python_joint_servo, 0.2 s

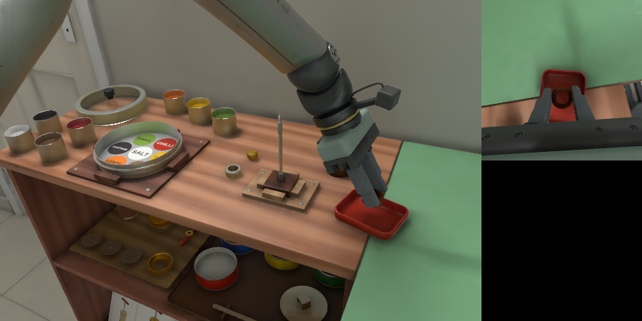R joints 23 42 -1 91 -42 45 -78, 556 -334 55, -4 -50 -87, -100 9 0, 30. Torso joints 459. Camera 23 -405 462, 72 42 -55, 46 -88 -7
arm.servo_j([0.393, 0.733, -0.011, 1.589, -0.726, 0.786, -1.366])
arm.gripper.move(0.030)
torso.move(0.459)

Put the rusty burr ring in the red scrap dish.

arm.servo_j([0.386, 0.759, -0.020, 1.591, -0.735, 0.764, -1.344])
arm.gripper.move(0.000)
